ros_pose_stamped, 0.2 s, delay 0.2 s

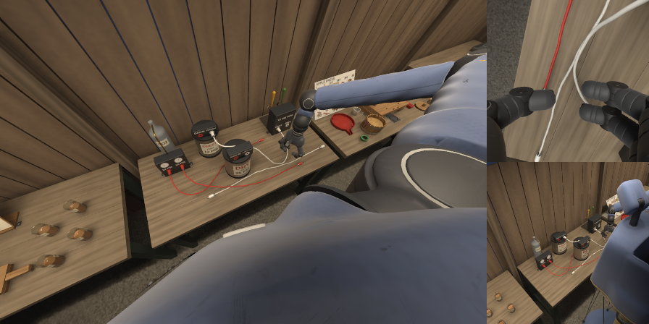R 505 -540 164, 0 -3 -100, 96 28 0, 28, tips 0 -26 159, 15 24 160, -15 25 160. Base. Head -26 58. Camera 116 -40 972, 47 -23 -85, -44 -90 0
pose: {position: {x: 0.5051, y: -0.5397, z: 0.1640}, orientation: {x: 0.601, y: 0.799, z: -0.009, w: 0.009}}
gripper: {position: 0.0276}
thumb: {thumb_x: 0.0000, thumb_y: -0.0256, thumb_z: 0.1587}
index: {index_x: 0.0152, index_y: 0.0244, index_z: 0.1598}
middle: {middle_x: -0.0152, middle_y: 0.0246, middle_z: 0.1599}
base: {forward: 0.0000, left: 0.0000, turn_left: 0.000}
head: {pan: -0.454, tilt: 1.013}

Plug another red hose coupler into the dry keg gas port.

pose: {position: {x: 0.4780, y: -0.6268, z: 0.1042}, orientation: {x: 0.677, y: 0.736, z: -0.009, w: 0.012}}
gripper: {position: 0.0275}
thumb: {thumb_x: 0.0000, thumb_y: -0.0261, thumb_z: 0.1586}
index: {index_x: 0.0152, index_y: 0.0249, index_z: 0.1597}
middle: {middle_x: -0.0152, middle_y: 0.0247, middle_z: 0.1602}
base: {forward: 0.0001, left: 0.0000, turn_left: 0.000}
head: {pan: -0.452, tilt: 1.013}
